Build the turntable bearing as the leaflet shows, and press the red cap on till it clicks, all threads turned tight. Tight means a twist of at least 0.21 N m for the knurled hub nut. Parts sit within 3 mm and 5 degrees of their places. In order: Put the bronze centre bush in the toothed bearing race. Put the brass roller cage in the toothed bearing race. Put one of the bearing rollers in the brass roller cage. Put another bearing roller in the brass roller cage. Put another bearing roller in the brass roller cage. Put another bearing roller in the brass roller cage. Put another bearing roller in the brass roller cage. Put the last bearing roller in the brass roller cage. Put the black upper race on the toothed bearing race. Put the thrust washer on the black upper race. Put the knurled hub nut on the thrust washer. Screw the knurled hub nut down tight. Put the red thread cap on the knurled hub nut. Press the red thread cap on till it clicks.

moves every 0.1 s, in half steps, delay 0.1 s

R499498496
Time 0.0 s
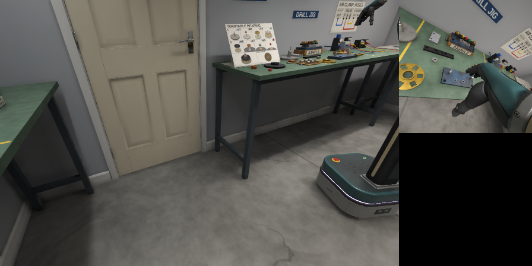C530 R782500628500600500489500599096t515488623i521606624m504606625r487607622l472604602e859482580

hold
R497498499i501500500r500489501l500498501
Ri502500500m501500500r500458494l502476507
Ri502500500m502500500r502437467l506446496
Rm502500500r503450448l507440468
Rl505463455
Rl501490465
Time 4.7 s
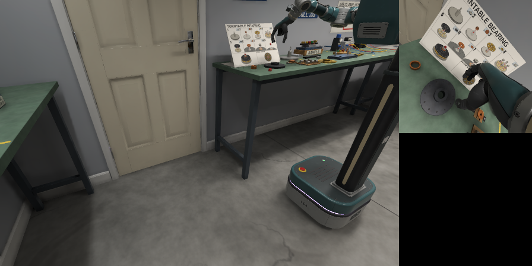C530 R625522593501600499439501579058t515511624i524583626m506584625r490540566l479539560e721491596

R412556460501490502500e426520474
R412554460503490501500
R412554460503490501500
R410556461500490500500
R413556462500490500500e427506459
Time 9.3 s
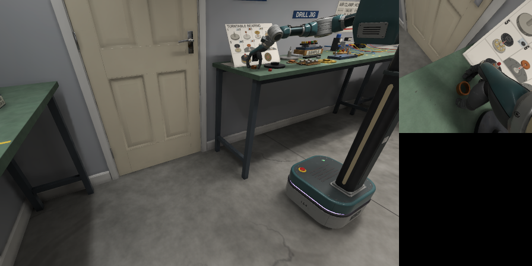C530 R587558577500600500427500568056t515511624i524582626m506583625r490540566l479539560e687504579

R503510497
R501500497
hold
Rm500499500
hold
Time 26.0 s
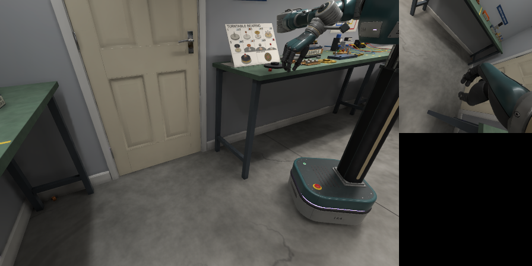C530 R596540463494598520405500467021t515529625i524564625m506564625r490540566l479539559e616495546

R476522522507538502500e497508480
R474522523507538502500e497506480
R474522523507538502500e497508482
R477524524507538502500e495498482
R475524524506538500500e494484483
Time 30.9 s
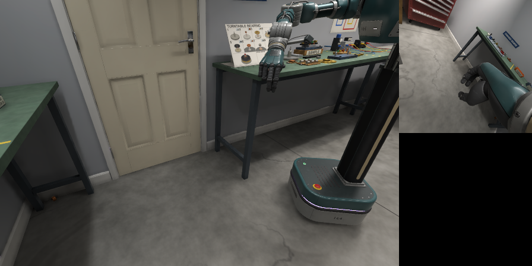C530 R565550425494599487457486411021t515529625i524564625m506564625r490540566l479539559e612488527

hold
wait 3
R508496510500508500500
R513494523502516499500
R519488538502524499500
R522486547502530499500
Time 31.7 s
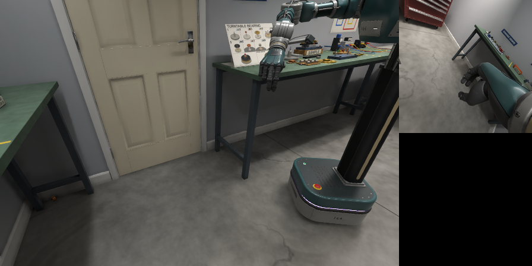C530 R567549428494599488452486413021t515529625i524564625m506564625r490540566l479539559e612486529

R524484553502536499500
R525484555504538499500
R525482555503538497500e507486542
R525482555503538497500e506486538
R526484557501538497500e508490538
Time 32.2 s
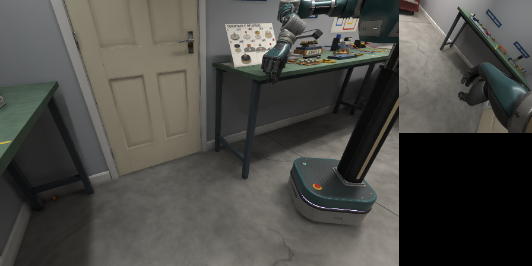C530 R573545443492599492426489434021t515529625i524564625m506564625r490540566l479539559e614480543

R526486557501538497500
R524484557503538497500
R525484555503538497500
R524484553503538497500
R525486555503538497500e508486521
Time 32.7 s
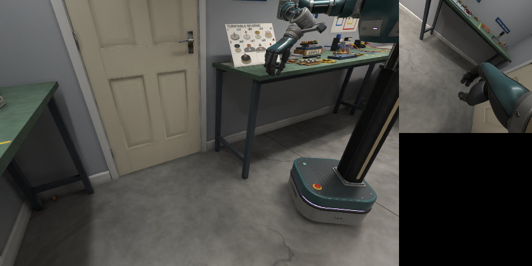C530 R578542456492600496409491459021t515529625i524564625m506564625r490540566l479539559e616479550

R525484555503536497500
R525484555501536497500
R525484555500538496500
R526486557500538496500
R525484555500538496500e509488518
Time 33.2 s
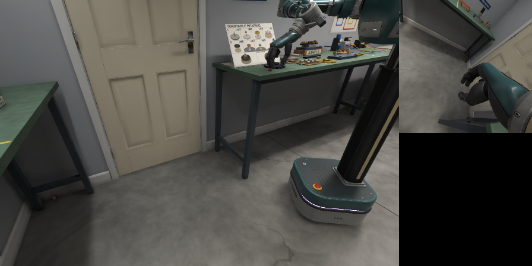C530 R584538471494600499401494491021t515529625i524564625m506564625r490540566l479539559e618477556

R525484555500538496500e510486520
R525486555500536496500
R525486555501536497500
R525484555501538497500
R525484555500538496500
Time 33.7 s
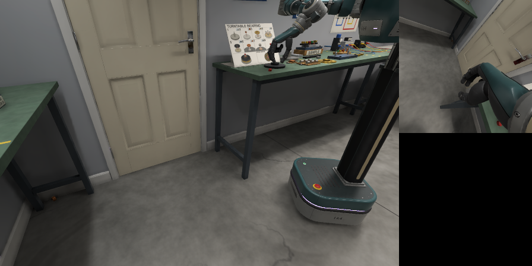C530 R590534486497600500403497524021t515529625i524564625m506564625r490540566l479539559e621475563

R524486551500534496500e514492527
R520488546500530496500e514476520
R515488535501524497500e511470513
R511492524500518500500e509472507
R508496510e505486502
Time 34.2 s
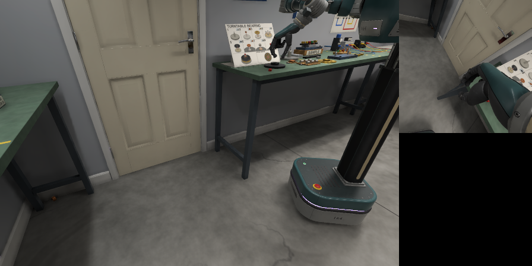C530 R595530499500600500414500550021t515529625i524564625m506564625r490540566l479539559e625471568

hold
R501500497501500497500
hold
hold
hold
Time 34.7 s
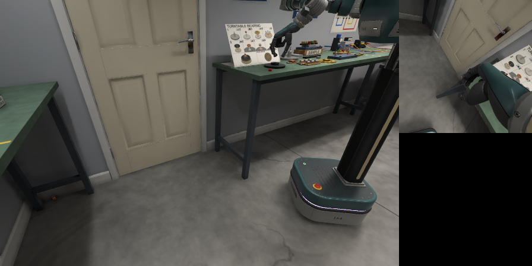C530 R596530500500600500416500554021t515529625i524564625m506564625r490540566l479539559e625469568

hold
B501500501
B503501502
B506501503
R501500497 B510502503
B514502505
B518503506
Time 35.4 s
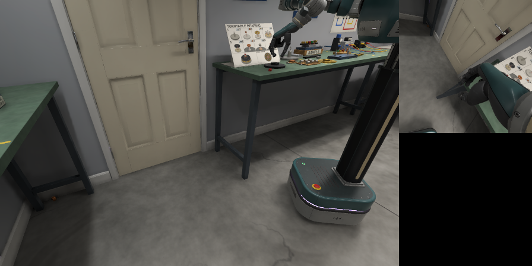C530 R594530499500600500415500553021t515529625i524564625m506564625r490540566l479539559e622469567

B521504508
B524505509
B526505510
B530506511
B533506513
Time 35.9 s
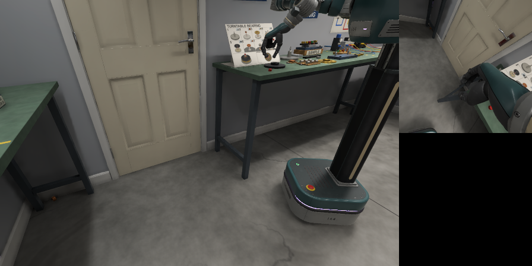C530 R582530496500600500414500551021t515529625i524564625m506564625r490540566l479539559e609469564

B536507514
B538508515
B541509515
B544509517
B547509518
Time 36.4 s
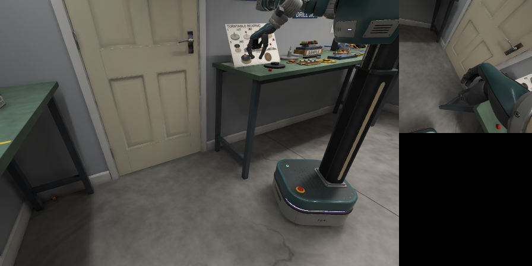C530 R561530487500600500411500546021t515529625i524564625m506564625r490540566l479539559e580469556

B549509519
B551510519
B552510520
B554511520
B556511521
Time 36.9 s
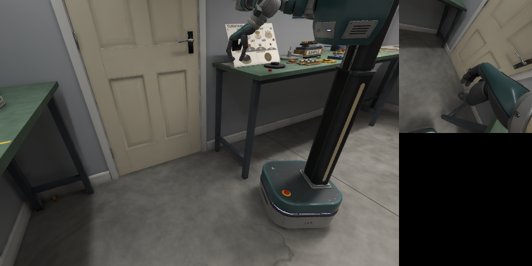C530 R537530477500600500409500541021t515529625i524564625m506564625r490540566l479539559e556469548

B558512522
B558512522
B559512523
B560512523
B561512523
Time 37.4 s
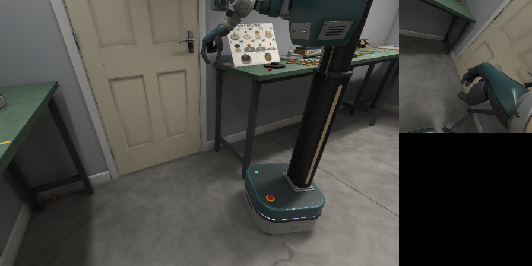C530 R508530461500600500406500533021t515529625i524564625m506564625r490540566l479539559e521469533

B561513523
B561513523
B561513523
B561512523
B561512523
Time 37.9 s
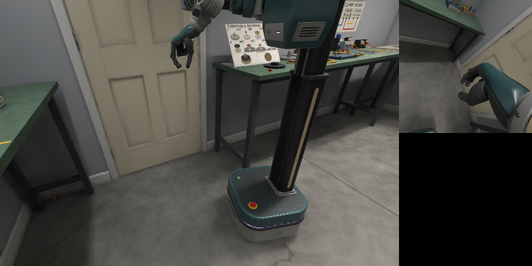C530 R479530441500600500403500525021t515529625i524564625m506564625r490540566l479539559e486469515

B560512523
B559512523
B558512522
B557512522
B556511521
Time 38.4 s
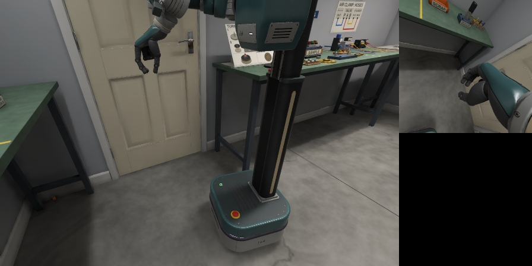C530 R451530420500600500402500517021t515529625i524564625m506564625r490540566l479539559e452469494

B554511521
B552510520
B550510519
B548509518
B546509517
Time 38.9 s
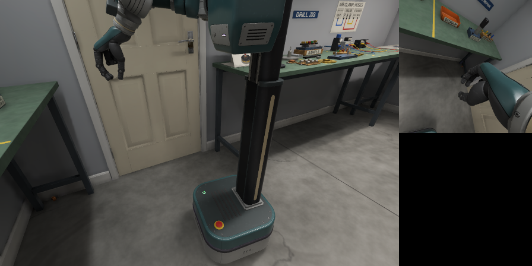C530 R429530400500600500401500510021t515529625i524564625m506564625r490540566l479539559e424469473

B544509516
B541508515
B538508515
B535507514
B533506512
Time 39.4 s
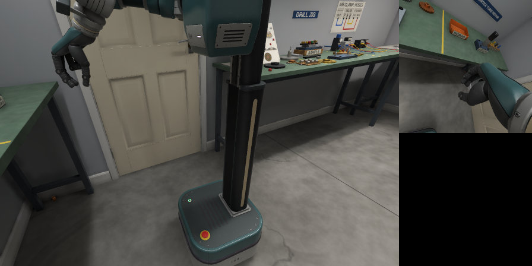C530 R411530382500600500400500505021t515529625i524564625m506564625r490540566l479539559e403469455

B530505511
B527505510
B523505509
B519504507
B516503506
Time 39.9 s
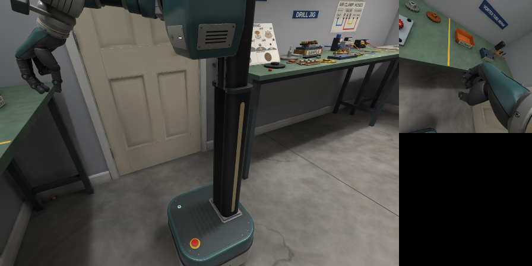C530 R400530369500600500400500501021t515529625i524564625m506564625r490540566l479539559e389469442

B513502505
B510501504
B506501502
hold
hold
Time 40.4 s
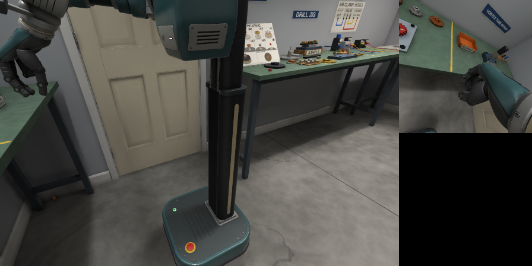C530 R396530364500600500400500499021t515529625i524564625m506564625r490540566l479539559e383469437

hold
R513500517500508500500e501488504
R522500536500518500500e505470507
R534498556500528500500e507456508
R539498562500530500500e511448507
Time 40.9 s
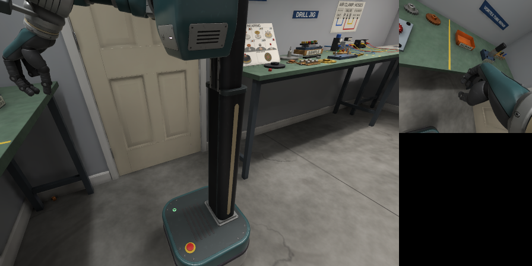C530 R398530368500600500400500505021t515529625i524564625m506564625r490540566l479539559e384466437

R536498555500526500500e512448504
R526500541500520500500e515456499
R515500522502512499500e508474499
hold
hold
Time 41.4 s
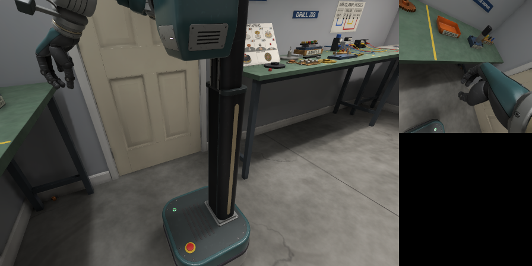C530 R405530380500600500403500525021t515529625i524564625m506564625r490540566l479539559e386455438

hold
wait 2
R504500499
R504506499e501508502
R504512499e501514502
R502520499e499522503
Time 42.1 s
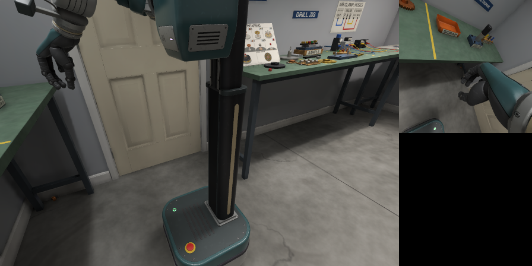C530 R405531380500600500403500525021t515529625i524564625m506564625r490540566l479539559e386455438

R502524499e499528503
R502534499e499536503
R504538499e501540502
R504544499e500544500
R504550499e497548499
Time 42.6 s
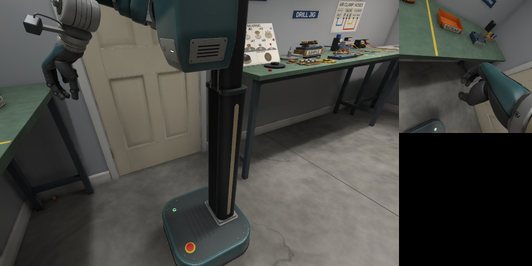C530 R405539380500600500403500525021t515529625i524564625m506564625r490540566l479539559e386463438

R502550499e497548499
R502542499e499542503
R502538499e501540504
R502542499e501544504
R502546499e501548502
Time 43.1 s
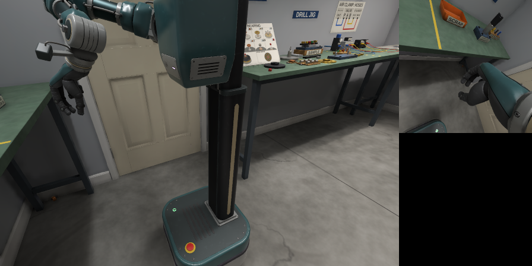C530 R405551380500600500403500525021t515529625i524564625m506564625r490540566l479539559e386474437

R502546499e499548503
R504542499e499544503
R504542499e501544502
R504544499e501546502
R502546499e499548503
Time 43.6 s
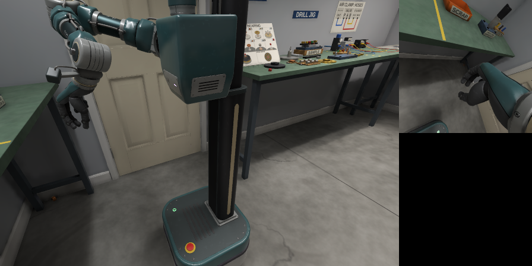C530 R405563380500600500403500525021t515529625i524564625m506564625r490540566l479539559e386486437

R502540499e499542503
R502538499e499540503
R503540501e501540502
R503542501e501542502
R502538499e501540502
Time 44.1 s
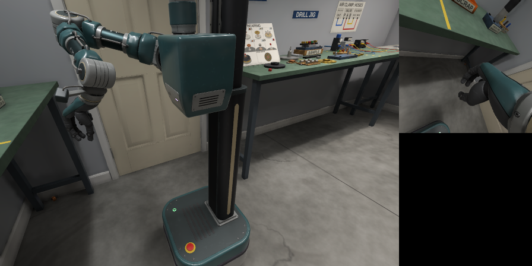C530 R405574380500600500403500525021t515529625i524564625m506564625r490540566l479539559e386497437

R502536499e501540502
R502538499e501540502
R504542499e501542502
R504542499e501544502
R502544499e501548502
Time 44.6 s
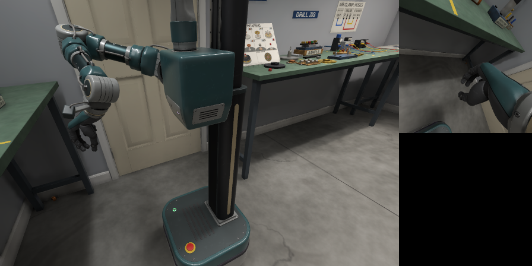C530 R405584380500600500403500525021t515529625i524564625m506564625r490540566l479539559e386507437

R502546499e499548503
R502546499e498548501
R502538499e501540502
R502540499e501540502
R502540499e501542502
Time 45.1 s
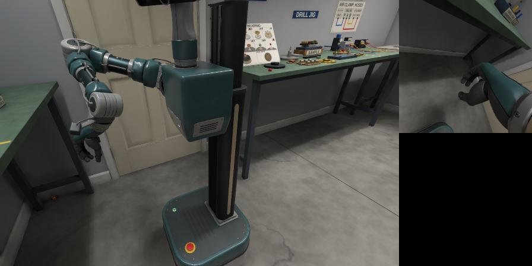C530 R405595380500600500403500525021t515529625i524564625m506564625r490540566l479539559e386518437

R502544499e498546501
R502538499e501540502
R502542499e501542502
R502542499e501544502
R502542499e499546503
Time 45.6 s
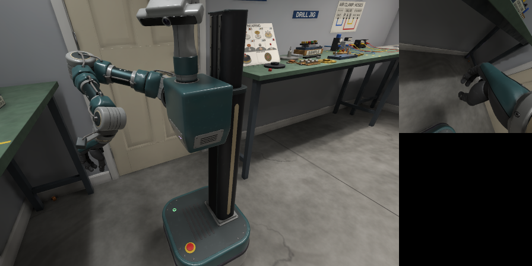C530 R405606380500600500403500525021t515529625i524564625m506564625r490540566l479539559e386529437

R502540499e501542502
R502544499e500544500
R502542499e500542500
R502538499e501542502
R502540499e501544502
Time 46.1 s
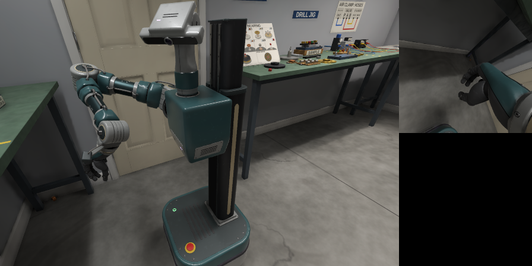C530 R405617380500600500403500525021t515529625i524564625m506564625r490540566l479539559e386540437

R502544499e501546502
R502542499e501546502
R502536499e501542504
R502530499e502536506
R502524499e501526504
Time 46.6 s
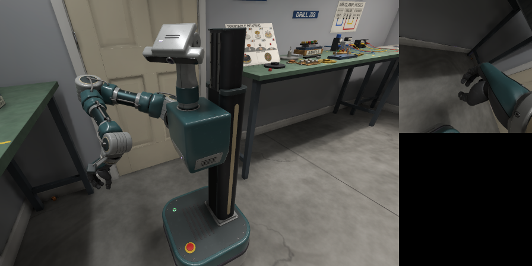C530 R405628380500600500403500525021t515529625i524564625m506564625r490540566l479539559e386553438

R502516499e501518502
R502508499
hold
hold
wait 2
R502506499
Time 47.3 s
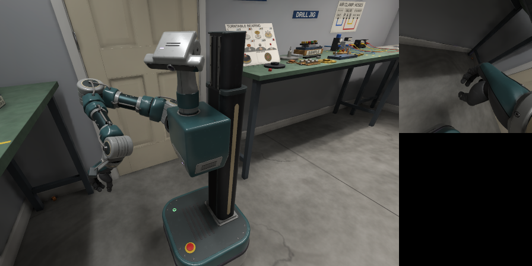C530 R405630380500600500403500525021t515529625i524564625m506564625r490540566l479539559e387555438

R502514499e500514500
R502524499e501526502
R502532499e501536502
R502540499e499542503
R502548499e498550501
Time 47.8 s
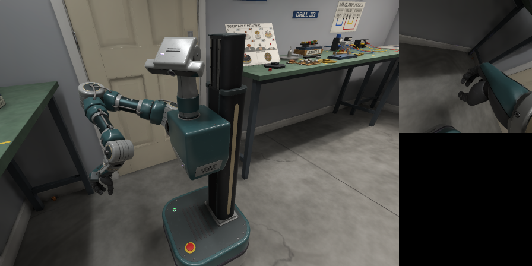C530 R405634380500600500403500525021t515529625i524564625m506564625r490540566l479539559e386559438

R502558499e497556499
R502556499e497554499
R502548499e500548500
R500546500e501546502
R500546500e499548503
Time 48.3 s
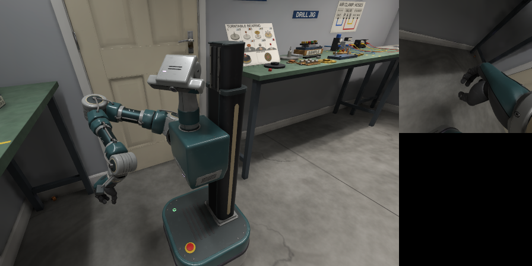C530 R405648380500600500403500525021t515529625i524564625m506564625r490540566l479539559e386572437

R500544500e499546503
R503540501e501542502
R503542501e500544500
R502538499e500540500
R502538499e500538500
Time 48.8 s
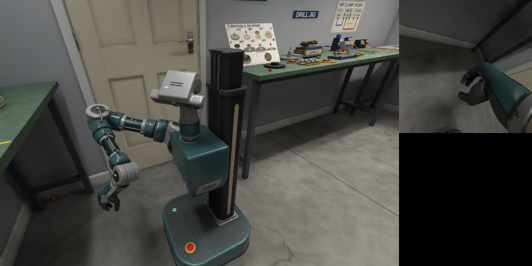C530 R405659380500600500403500525021t515529625i524564625m506564625r490540566l479539559e386583437

R502538499e500538500
R502536499e501538502
R500538500e501542502
R500542500e501544502
R502544499e500546500
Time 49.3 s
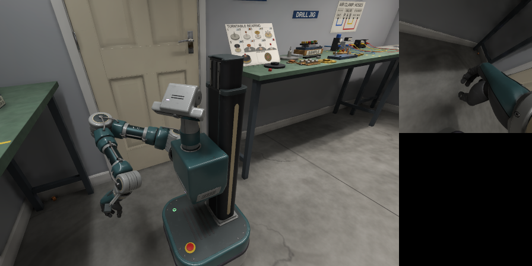C530 R405669380500600500403500525021t515529625i524564625m506564625r490540566l479539559e386593437

R502542499e500544500
R502540499e500542500
R500540500e500542500
R502538499e500540500
R502536499e501540502
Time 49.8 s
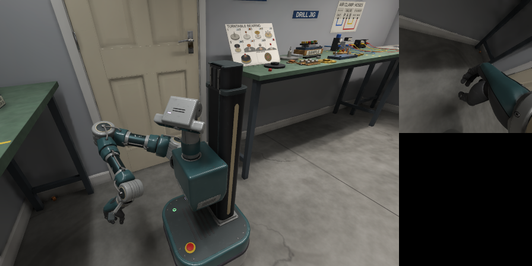C530 R405680380500600500403500525021t515529625i524564625m506564625r490540566l479539559e386604437

R502540499e501542502
R500540500e501542502
R500534500e501538504
R500522500e501528504
R502512499e501516504
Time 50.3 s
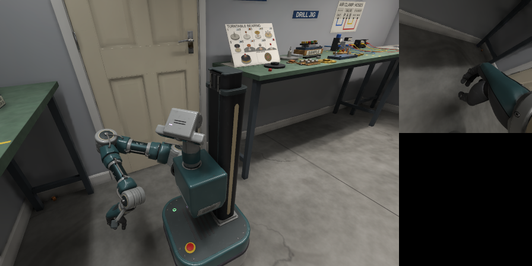C530 R405690380500600500403500525021t515529625i524564625m506564625r490540566l479539559e386614438

hold
hold
hold
hold
hold
hold
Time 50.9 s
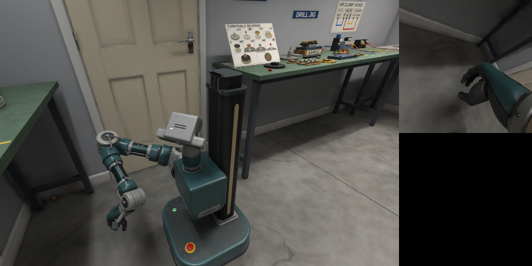C530 R405691380500600500403500525021t515529625i524564625m506564625r490540566l479539559e387616438

hold
hold
R500500500
R498500501
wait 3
R501500497
R500502494500498500500
R502504489497496499500e496512500
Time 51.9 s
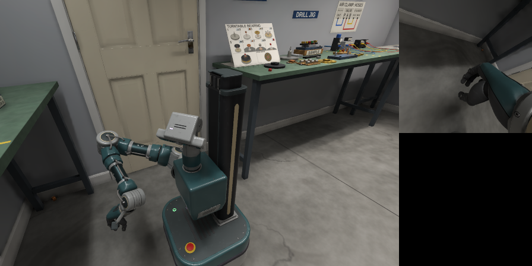C530 R405691379500600500403500524021t515529625i524564625m506564625r490540566l479539559e386616438

R503506480496492495500e493524503
R502508471493488494500e489536506
R502512465491486493500e488542509
R500512460488482492500e492546507
R498512454488480492500e489558511
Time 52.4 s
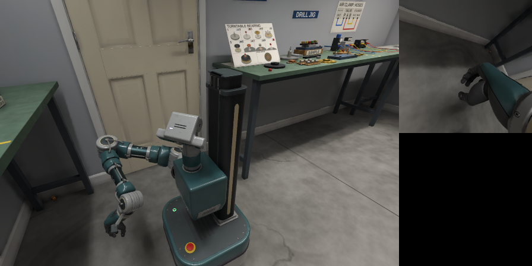C530 R405694373506600495401506515021t515529625i524564625m506564625r490540566l479539559e385622438

R494514451486478492500e492564512
R489516449485478493500e493574515
R483514449483478496500e494582517
R473514452484478497500e500590523
R467518457485480501500e505592524
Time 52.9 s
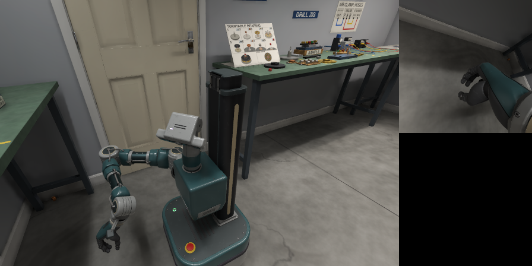C530 R403697360514598485401513495021t515529625i524564625m506564625r490540566l479539559e383639441

R457522465485482506500e511592528
R445526474486484508500e517594534
R433530487489486511500e524594540
R424538503495488515500e531594542
R417546519501492519500e538592543
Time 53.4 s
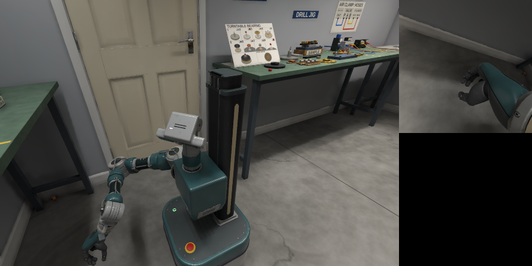C530 R389703352512597477403507479021t515529625i524564625m506564625r490540566l479539559e386662448

R413554535506494521500e544588548
R412564555511496524500e550582552
R411572575517498523500e555576554
R413576591524498525500e559566555
R420578605531500525500e561558554
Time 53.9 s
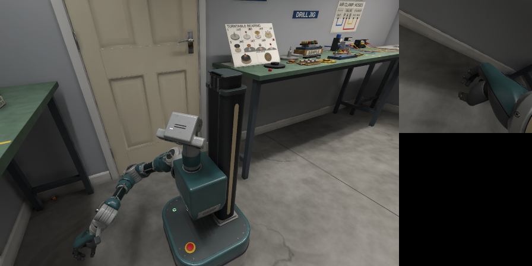C530 R366719366495599487404491474021t515529625i524564625m506564625r490540566l479539559e397684460

R429580619536500523500e563552553
R438578630539498519500e563544553
R448572635543498518500e560536552
R458566638547498516500e559528548
R468560636547496512500e555522543
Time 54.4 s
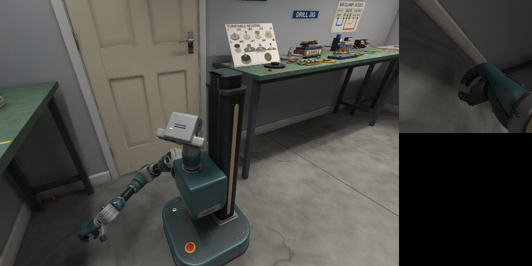C530 R349738399477595519407484468021t515529625i524564625m506564625r490540566l479539559e413696474

R478552633547496510500e552516542
R485542625544496509500e548510537
R492534614541496506500e542506533
R493526601537496503500e537504529
R498520586533496502500e530504523
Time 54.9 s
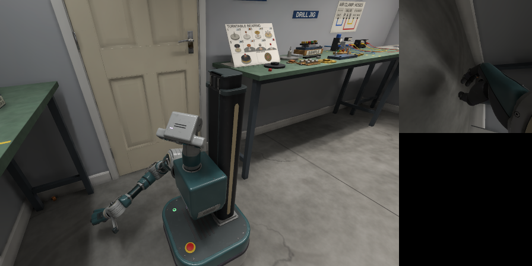C530 R343750435469578555409493459021t515529625i524564625m506564625r490540566l479539559e427699486

R501514570527498503500e526502518
R502510555522498500500e520500514
R500506539515498501500e512500510
R500502522509498501500e507500506
R501500508
